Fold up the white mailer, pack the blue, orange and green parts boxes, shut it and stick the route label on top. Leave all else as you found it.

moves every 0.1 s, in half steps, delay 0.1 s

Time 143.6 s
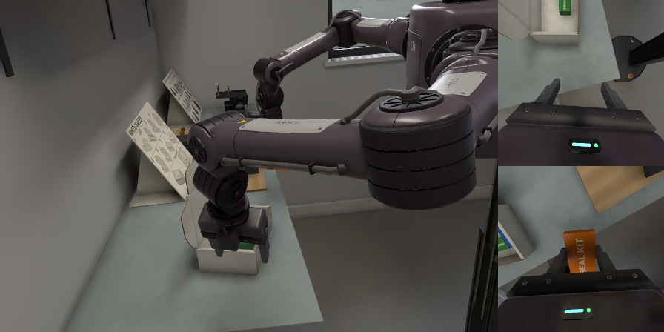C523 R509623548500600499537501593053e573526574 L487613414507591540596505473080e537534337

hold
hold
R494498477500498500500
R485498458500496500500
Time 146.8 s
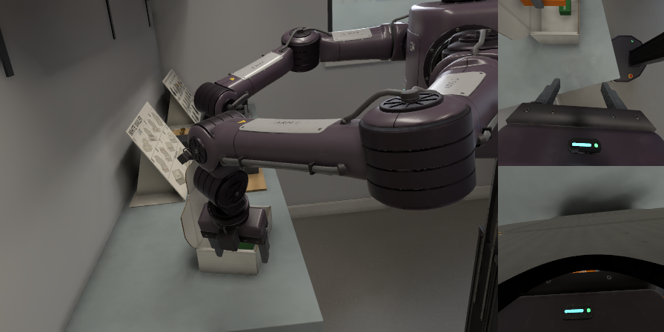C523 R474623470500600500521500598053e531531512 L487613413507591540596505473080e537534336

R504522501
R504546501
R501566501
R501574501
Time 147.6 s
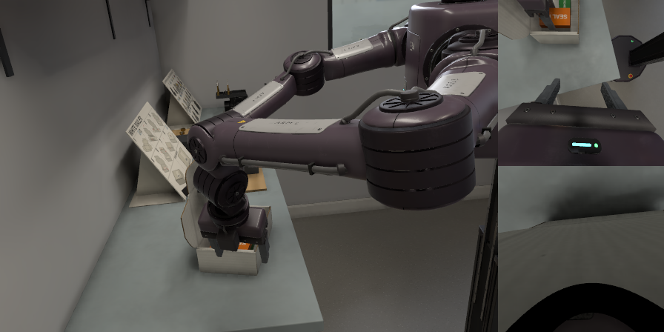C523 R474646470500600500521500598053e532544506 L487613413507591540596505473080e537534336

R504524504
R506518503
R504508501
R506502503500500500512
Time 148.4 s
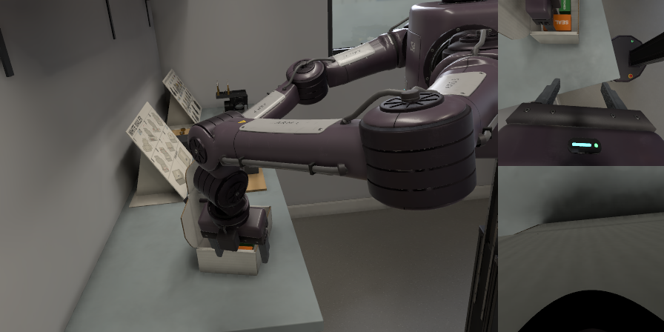C523 R474651470500600500521500598065e533549502 L487613413507591540596505473080e537534337

hold
hold
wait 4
Re501498490
hold
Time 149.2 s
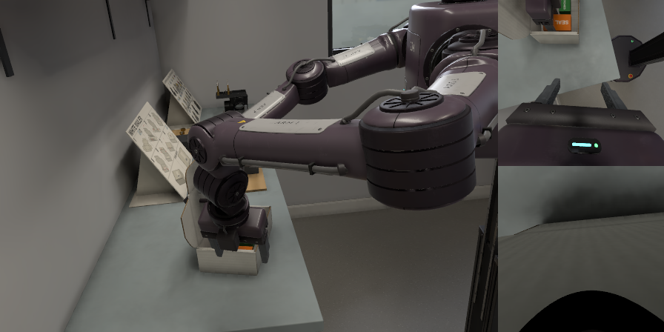C523 R474651470500600500521500598065e533549502 L487613413507591540596505473080e537534336

R506498503
hold
hold
R506476503
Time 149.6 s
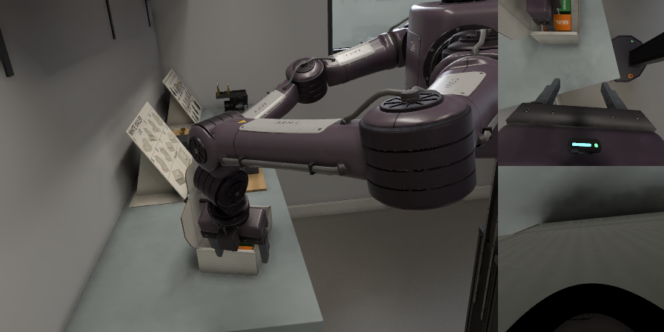C523 R474651470500600500521500598065e533548502 L487613413507591540596505473080e537534336

R506454503
R503438503
R506426503
R506412503e493448519
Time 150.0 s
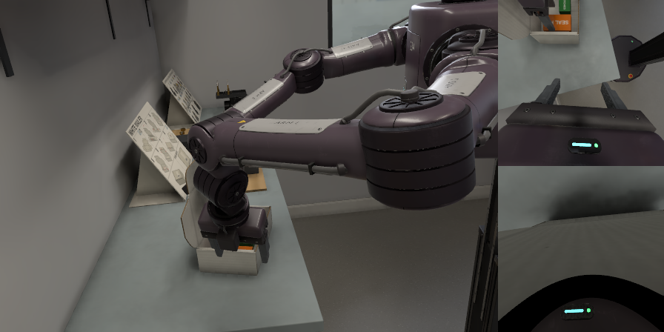C523 R474641470500600500521500598065e532543507 L487613413507591540596505473080e537534336

R509406505500496500497e496440521
R516420515499484501500
R523444528497474503500
R526468533497468503500
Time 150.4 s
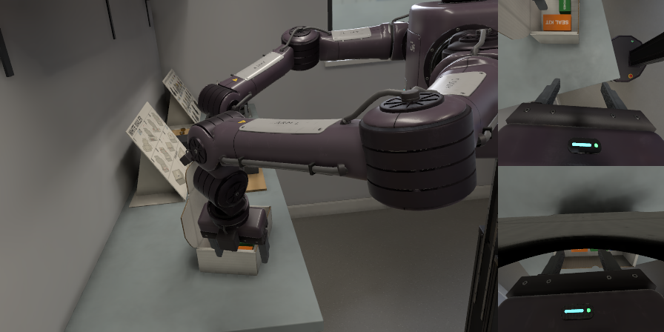C523 R476623472498600500512500599065e531531515 L487613413507591540596505473080e537534336

R528482535497466503500 L501496504500500500497
R529488533499466504495 L499490510
R529488533499466504492 L495484517500498503500
R528490535497466503500 L492474528500496503500
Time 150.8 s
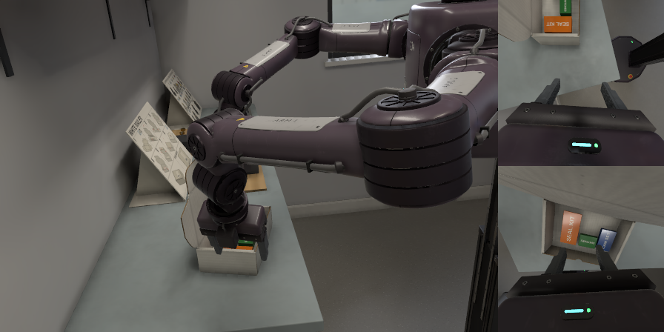C523 R481619479495600498486502599054e534525529 L487612415507591541596505473080e536534337

R526488536499466504500 L488466538501494501500
R525486538499466504500e521478539 L485462544501494501489
R522486538499466504496 L484460546500494503482
R518482539499466504500 L484458546500494503500
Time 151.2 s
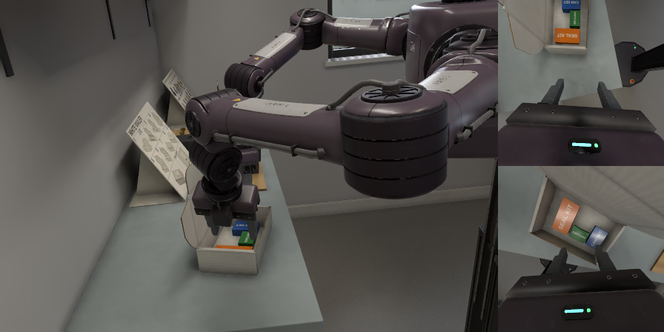C523 R486616487493600495460502592050e539521540 L483605423503591541597507477060e533533340

R516480541497464506500 L483456547500492503495
R515480542497464506500 L483458547501494501500
R511478544497466506500 L481460548503494503495
R509476545499466504500 L478464549
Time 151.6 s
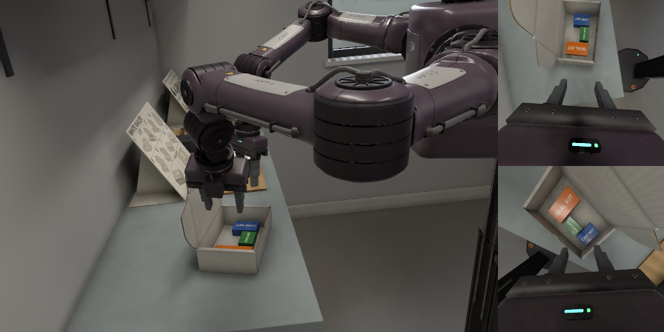C523 R489612496491599491437501577050e546517550 L479596433500591542598508482049e527531346

R507474545499466504497 L478466549500496500497
R505474547497466506500e530480526 L475468549
R504472548497466506500 L471472550
R501472548499466507500 L471476550500502500500e467480554
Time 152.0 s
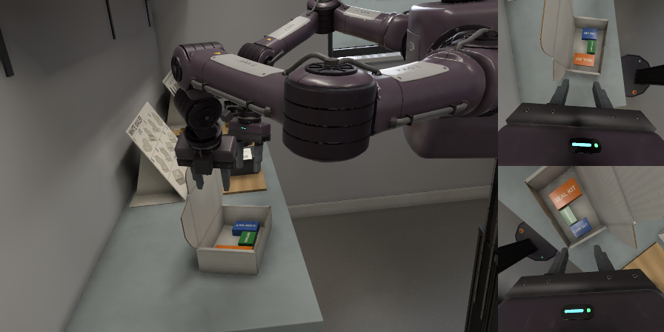C523 R490606506490599486418499558050e553513557 L473589444499591542598509485046e520528355

R494474547500466506500 L470480549e470476560
R483478547500466503500 L467484549501504499500e472472567
R467480543499468501500 L467488546500506497500e474470570
R443490534500474497500 L468488539500504497500
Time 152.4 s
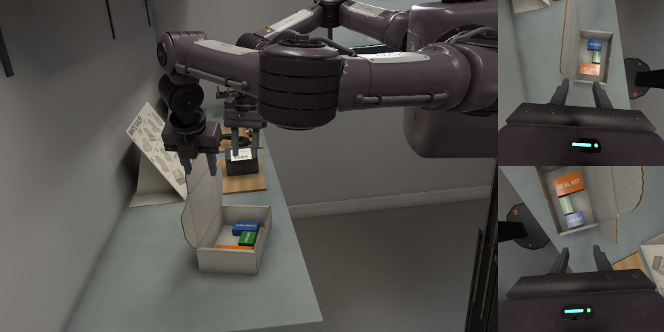C523 R487601517491598483406497534047e558510561 L465585456501590543598507482046e513523367

R425500523501480493500 L474490533501504499500
R434504511503488491497 L481494523
R452502504503494494500 L486494514500502500500
R477498500 L497494506
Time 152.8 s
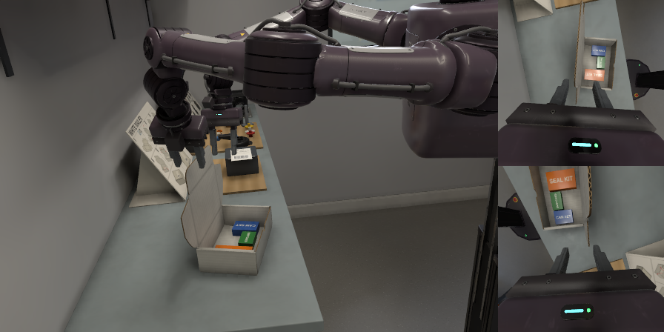C523 R472601522498598482402502521047e548510549 L459583463504590543598506480046e510520379

hold
L507496501
L504498501
hold
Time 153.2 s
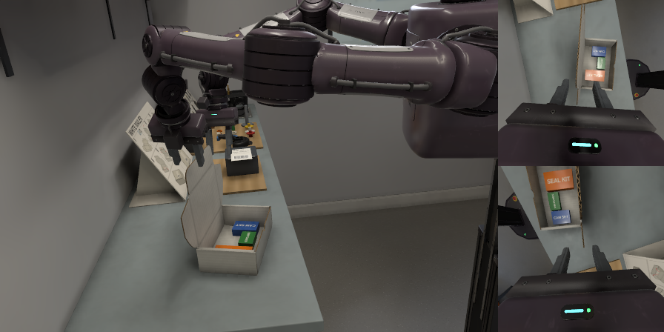C523 R470601522498598483402502521044e545511546 L459583463504590543598506479046e510519380

hold
hold
hold
hold
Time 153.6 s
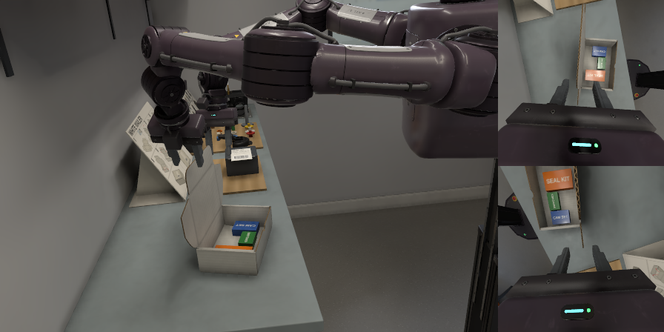C523 R470601522498598483402502521044e545511545 L458583463504590542598506479046e510519381

hold
hold
hold
R501500496
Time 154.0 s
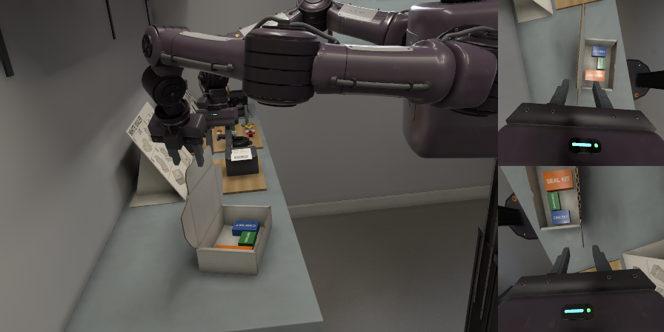C523 R470601522498598483402502521044e545511546 L459583463504590543598506479046e510519381

L506498500
L506498500
hold
hold
R503510500500498500492 L499516510500500492494e492498543
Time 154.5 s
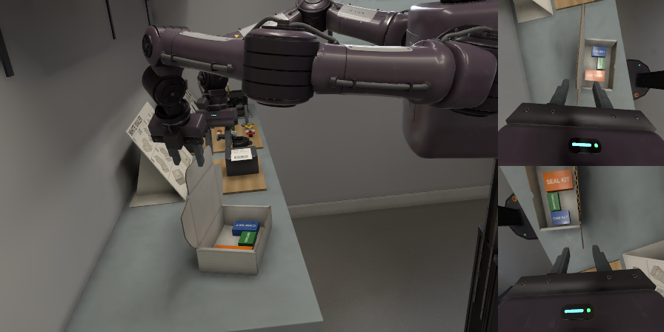C523 R470601522498598483402502521044e545511545 L459583463504590542598506479046e510519381

R501524501500498500483 L493536521497500486484e489498572
R501534499 L496546527497500489500e490510565
R503538497500500500478 L505552527497500494476
R504532493 L510548521
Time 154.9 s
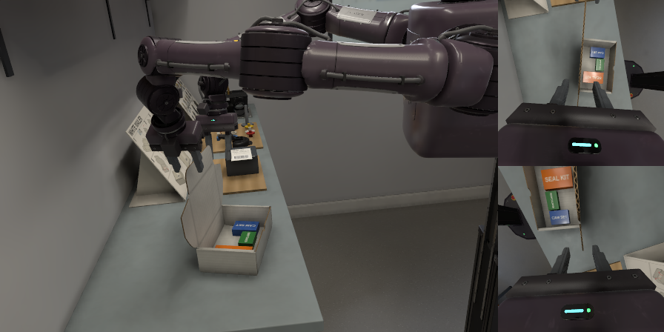C523 R470606522499598483402502520037e544513545 L457589467511591541598498479046e508520390

R505522491 L510536515
R506510494 L509518505
L506506500
hold
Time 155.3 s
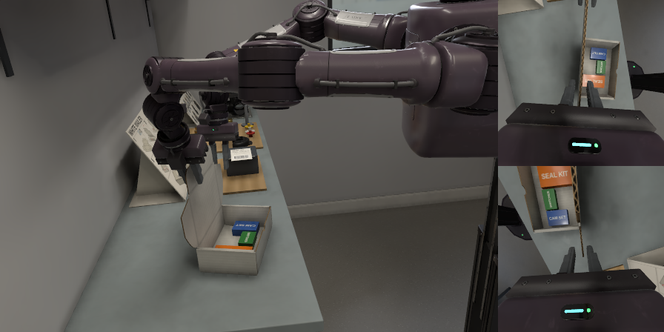C523 R470612521499598483402502520022e543517545 L458598471511591540598497479022e507524393

hold
R503498500500500500478 L503498500501500499478
hold
hold
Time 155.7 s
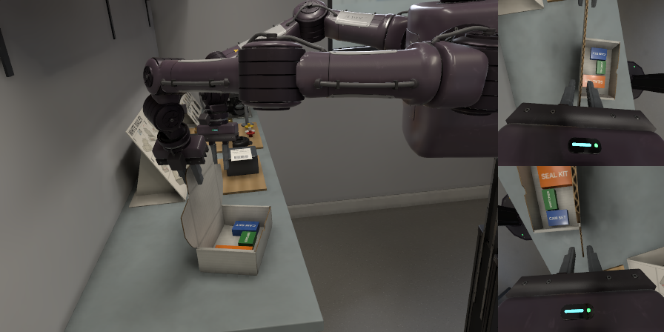C523 R470612521499598483402502520022e543517545 L458598471512591541598497479022e507524393

hold
hold
hold
L504500499500500503500
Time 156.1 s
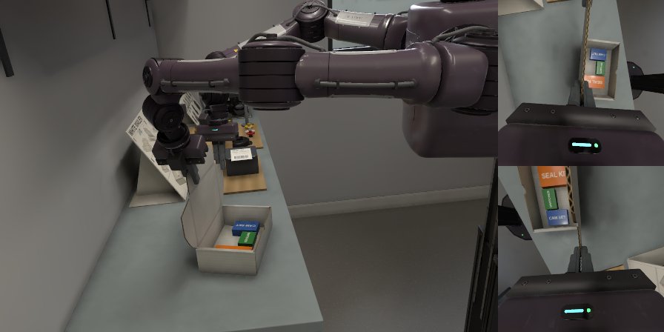C523 R470612521499598483402502520002e543517545 L458598471512590541598497479003e507524393

L506500497503500517500
L507500496506500531500
L508500494508500535500
L507500496508500535500
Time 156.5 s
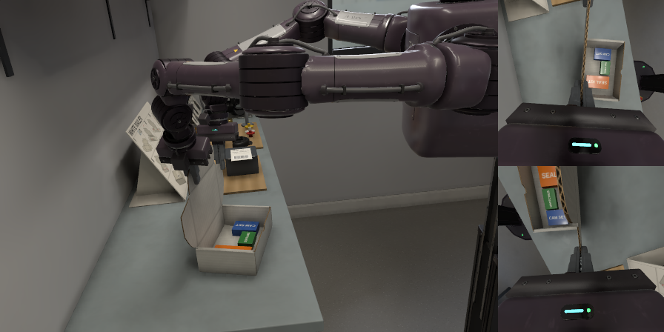C523 R470612521498599483402502520002e543516545 L459598471501590543597509479002e508526385

L506500497508500535500
L504502499508500538500
L506502500508500538500e513510460
L507502498509500537500
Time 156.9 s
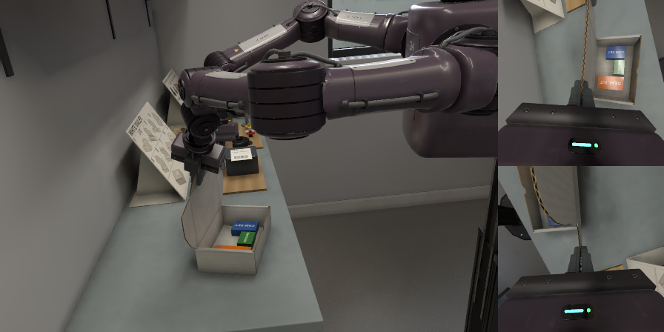C523 R469612521498599483402501520002e543517545 L460598471477584548591537480002e511529372

L506502497509500537500
L504502499509500537500
L504502499509500537500
L504502499509500537500
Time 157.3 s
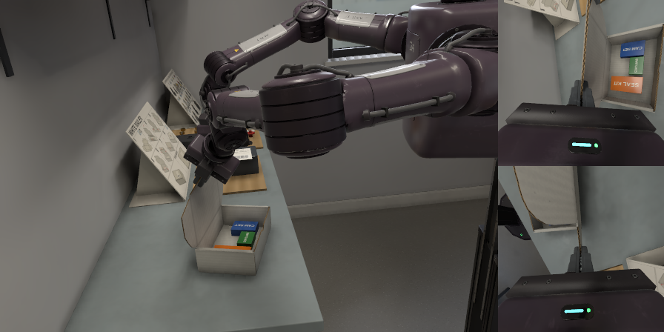C523 R469612521498599483402501520002e543517545 L461599471454572553577561483002e515532363

L503502500509500537500
L503502500509500537500e508520489
L504504501509500537500
L504504501508500535500
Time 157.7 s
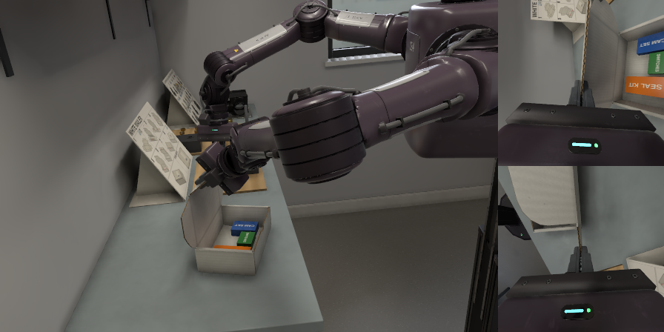C523 R469612521498599483402501520002e543517545 L462599471437553557557581488002e518537358

L503504500508500535500
L503504500509500537500
L503504500509500537500
L501504501509500537500
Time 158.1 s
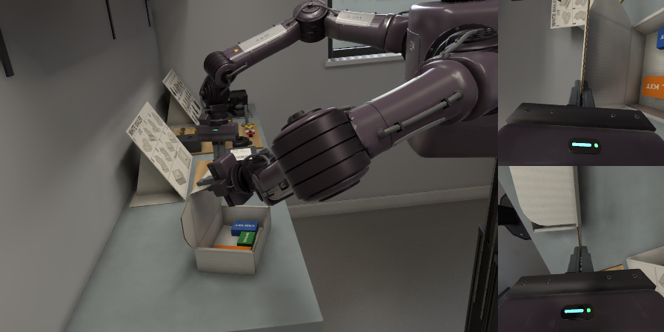C523 R470612521498599484402501520002e543517544 L462600470425530559533594493002e518544359

L501504501508500535500e498556534
L501504501506500534500
L503502500505498521500
L504500501503498508500
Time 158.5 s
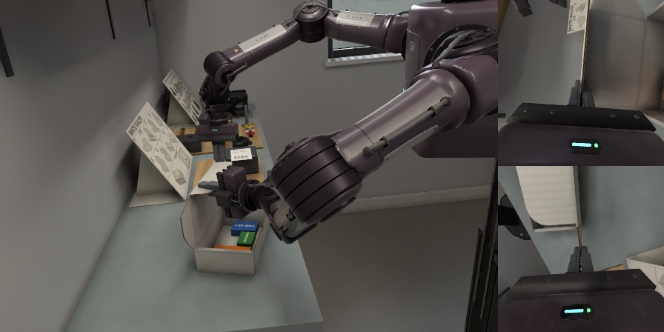C523 R469612521498599483402501520002e543517544 L462601470421506561506600499002e518554366

L501498501
hold
L501498501500500497500
L501496501497500486500
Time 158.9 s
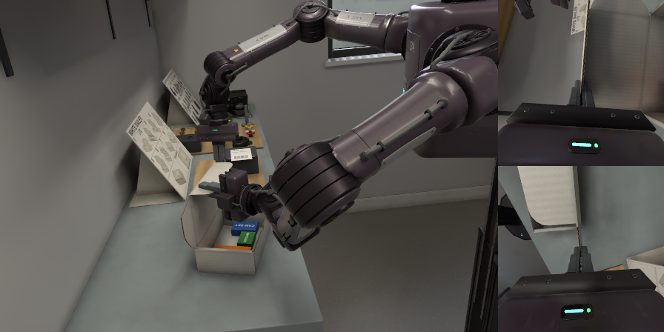C523 R470612521498599483402501520002e543517545 L462601470420503560503600499002e518556367

L501496501495500473528
L501494501494500466500
L501494501494500466500
L501494501494500466500
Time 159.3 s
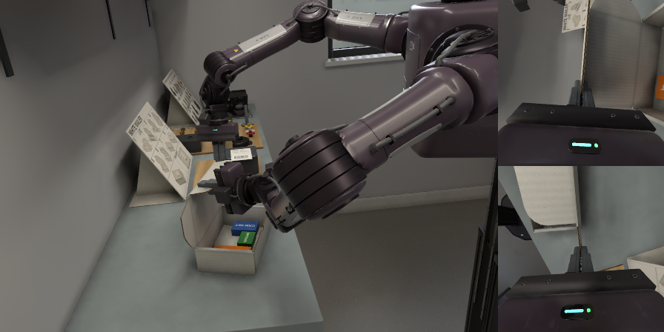C523 R470612521498599483402502521002e543517545 L462601471423520560522597495002e518549361

L501494501494500466533
L503494500492500468500
L503494497491500466500
L507488493492500465500
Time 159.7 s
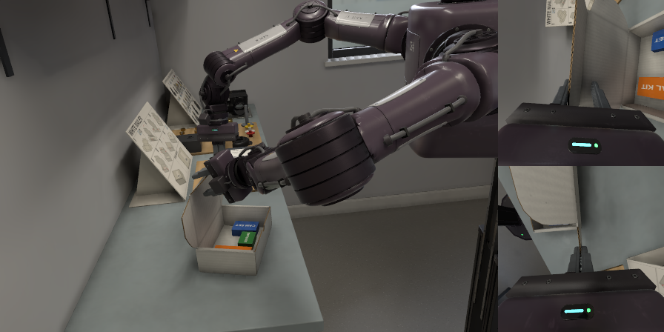C523 R470612521498598483402502520002e543517545 L462600471431542558546588490040e519542357

L512480484492500465500e494464503
L524468475492500468500
L528456466492500470500
L520460450494500475500
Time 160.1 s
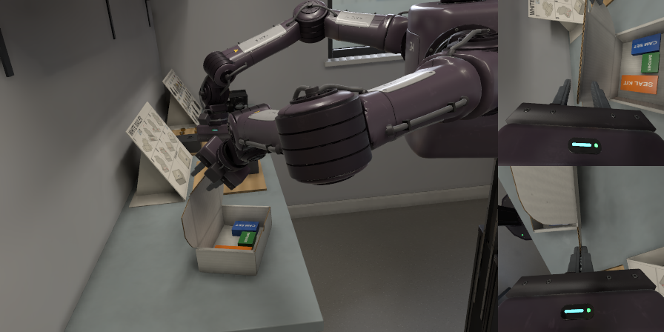C523 R470612521499598483402502520002e543517545 L464595468444562555567573486040e519535355

L506468439494500477500
L496484443490500476500
L489498454484496473500
L485512469482494472500
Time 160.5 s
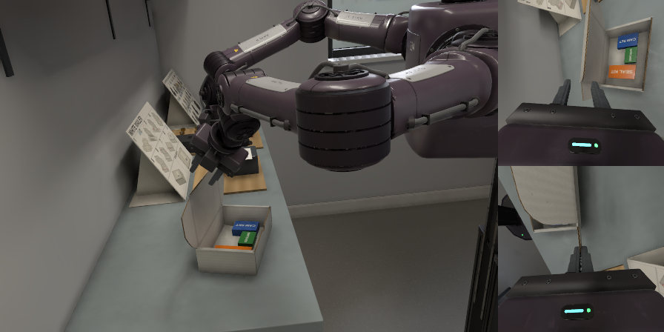C523 R470611520498599483402502520002e543517544 L466588455457574551579558483040e523529350

L483520478481494473500
L485522480480496475500e469476553
L484520482481496473500e467480560
L483520483481494473500e467486566
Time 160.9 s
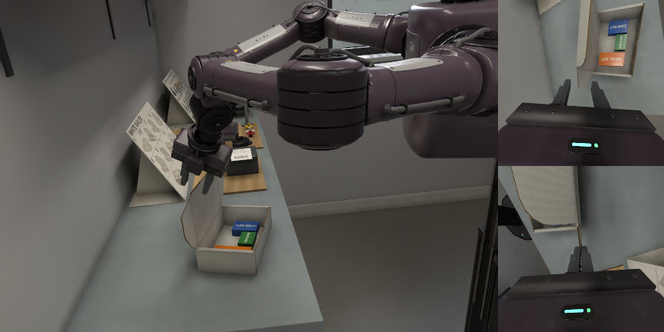C523 R469612521499598483402502520002e543517544 L462592449472588538590538480040e518525358

L484524488482496472500
L481524493482498472500
L482524499482498472500e470488604
L483520500485498475500e477484608
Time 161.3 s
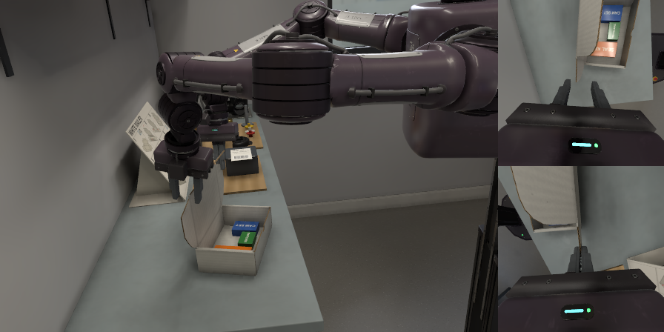C523 R470612521498598483402502520002e543517545 L457598447491596525597514479040e511522373

L486514500490500479500e485490602
L494506500494500489500e493496568
hold
hold
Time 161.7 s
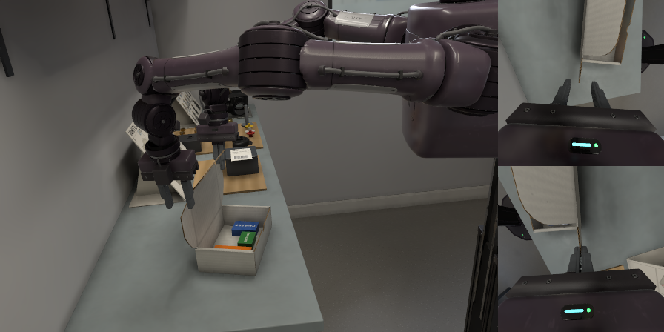C523 R469612521499598483402502520002e543517545 L453601447507598517598497479040e508520391

hold
hold
hold
L501522501500502503492
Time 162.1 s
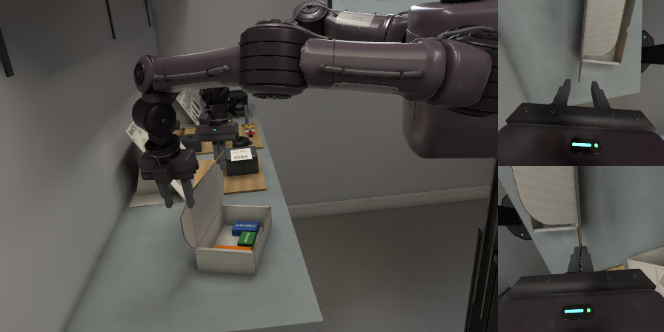C523 R470612521498599483402502520002e543517545 L453601447506598517598497479040e508519391

L501542504501502504482e497510514
L504546504e498512517
L506536506e496522516
L506524503
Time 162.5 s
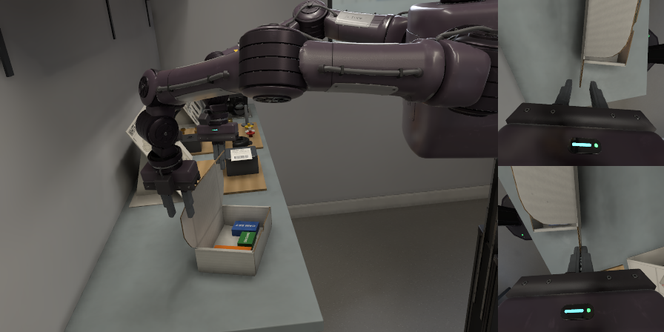C523 R470612521498598483402502520002e543517545 L453609448505598517598499478027e508521391

hold
hold
L504498499500500500478
hold
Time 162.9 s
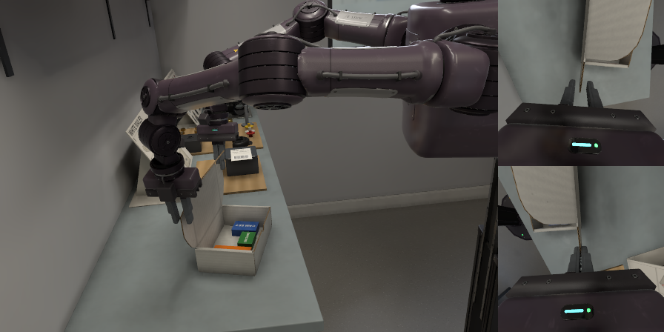C523 R470612521498598483402502520002e543517545 L453612449505598517598499478022e508523391

L504498499
hold
R504498499500504500500 L504498499500498500500
R510498496500518503500 L510498498500486500500
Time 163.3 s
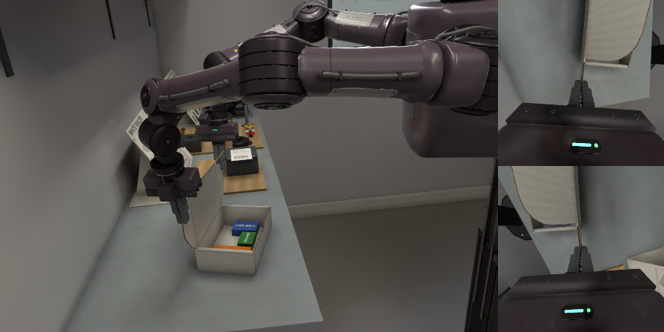C523 R470612521498598483402502520002e543517545 L453612449505598517598499478002e508523392

R515498493500530503500 L514498497499472501500
R517498491500534503500 L518498498500466500500
R517498491499534501500e509504514 L518498498500466500500
R515498490499534501500 L518498501500466500500
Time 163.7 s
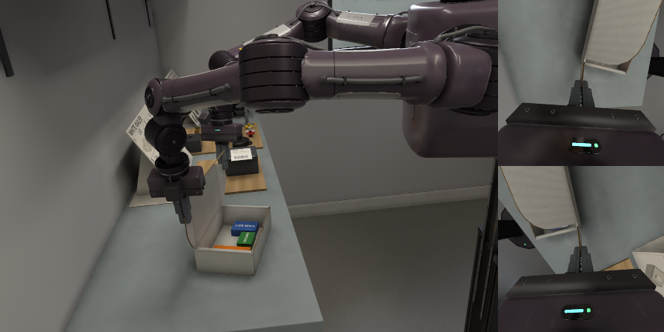C523 R472612520494599484408500539002e546517550 L455612448501598517600499496002e508524387

R513498490500534500500 L517498502500466497500
R513500490500534500500 L517500502500466497500
R513500490499534501500 L517498502500464500500
R513498490499534501500 L517498505500464500500
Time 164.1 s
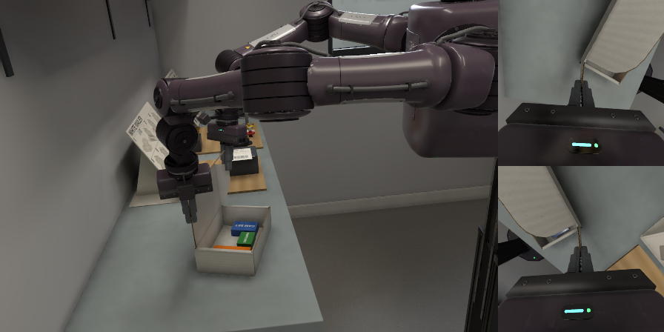C523 R474612518490599487421500562002e548518553 L458612448497599517598499522002e509526382

R512498487500536500500 L517498505500466497500
R510498487500536500500 L516498507500466497500
R510500487499534501500 L516500507499466499500
R510498487499532501500 L516500507500466500500e499504507
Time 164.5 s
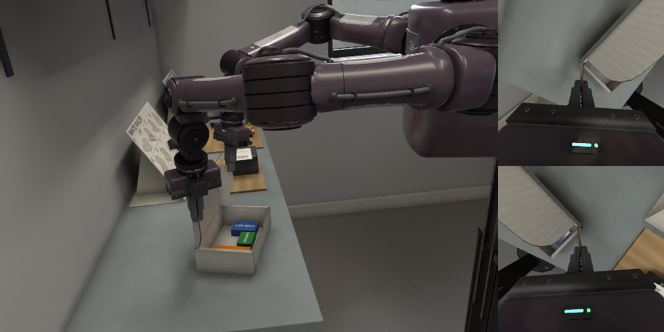C523 R476612516487599490441500581002e550520555 L461611450492599515588499548002e509528380

R510498487499534501500e494502494 L516500507500468500500e500500511
R510500484500534503500 L516498507500468500500
R511500486500534506500 L517500508501466504500
R512502484500534508500 L517502508503466506500
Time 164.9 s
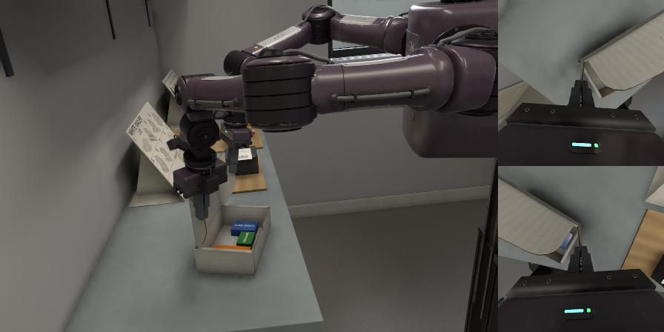C523 R478612513484598494464500593002e550520555 L464611451488598513573500569002e509528380

R512502484500534508500 L519502510503466506500
R511502486500534508500 L519502510503466506500
R510502484499534510500 L517502508503466506500
R508502483499534510500 L514502508506466506500
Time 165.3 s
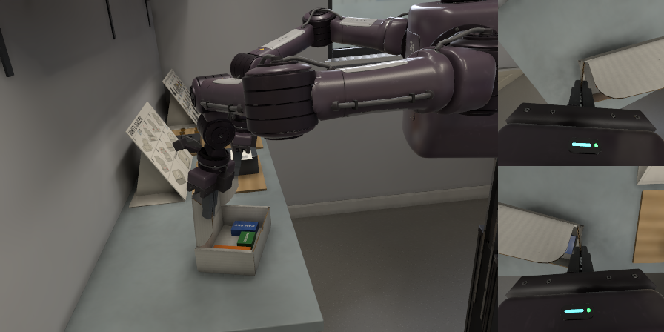C523 R480612510477597500490498600002e550522556 L467612453479597510552502586002e509530379

R507504484499534510500 L513502510506466506500
R505504486499534510500e491502489 L513502510506466506500
R507504487497530511500e491504492 L513504510507468507500e496506516
R515508490500520520500 L518508504507480515500
